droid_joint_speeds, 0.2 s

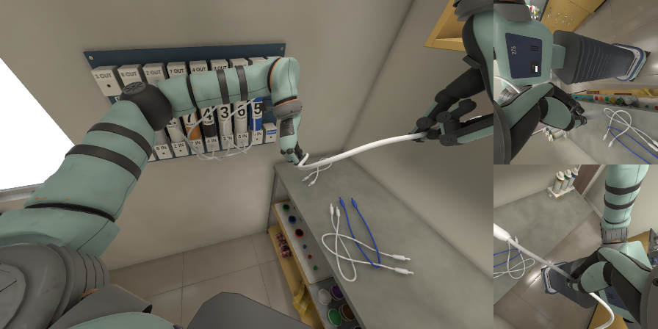R joints 136 57 -89 97 -91 143 -19, 325 -116 1392, 32 19 -93, -78 -51 -37, 0, tips 9 35 104, 15 38 104, 6 38 53. L joints 97 44 -73 82 -76 102 13, 442 14 1228, 23 -54 -81, 96 1 26, 2, tips 12 -31 105, 17 -47 106, 4 -44 106. Torso joints 364. Base. Head 20 40. Camera 87 29 1503, 70 26 -66, 34 -94 -1

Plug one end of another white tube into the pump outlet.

[-0.48, -0.06, 0.62, 0.08, 0.74, -0.68, 1.60, 1.00, 0.000, 0.000, 0.000, 0.000, 0.000, 0.000, 0.000, 0.000, 0.000, 0.38, 0.54, -0.14, 0.42, -0.36, 0.26, -0.16, 1.00, 0.000, 0.000, 0.000, 0.000, 0.000, 0.000, 0.000, 0.000, 0.000, 0.000, 0.000, 0.000, 0.00, 0.00, 0.00]
